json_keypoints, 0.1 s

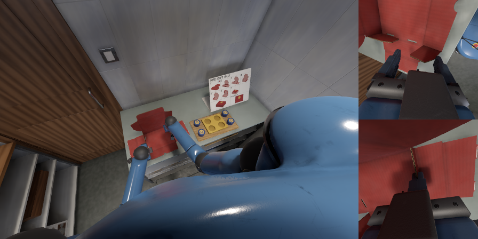R 538 -114 39, 26 0 -97, 1 -100 0, 2. L 414 92 82, 37 1 -93, -93 -1 -37, 81. Base. Camera 89 -25 897, 51 -19 -84, -35 -94 0
{"right": {"points": [507.2, -114.4, 155.1, 538.0, -103.1, 39.2, 538.2, -125.0, 39.2]}, "left": {"points": [369.9, 91.6, 193.2, 367.1, 91.8, 63.1, 460.7, 93.1, 100.0]}, "base": [0.0, 0.0, 0.000]}

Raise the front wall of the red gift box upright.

{"right": {"points": [505.1, -114.2, 135.1, 532.1, -103.7, 18.2, 532.4, -123.7, 18.2]}, "left": {"points": [393.6, 90.8, 203.6, 386.4, 91.6, 73.8, 480.8, 93.5, 107.2]}, "base": [-0.1, 0.0, 0.000]}
